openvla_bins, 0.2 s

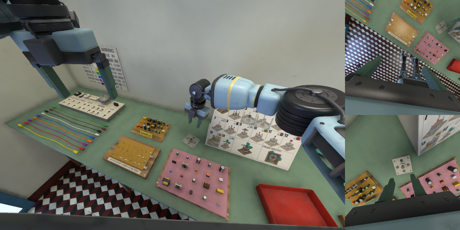R 118 46 625, 0 75 66, 76 43 -49, 42. L -201 -53 274, 0 74 67, 100 2 -2, 110. Base. Head 2 42. Camera 607, 0 -74 -67

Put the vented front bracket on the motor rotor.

128 128 128 128 128 128 98 128 128 128 128 128 128 255 128 128 128 128 128
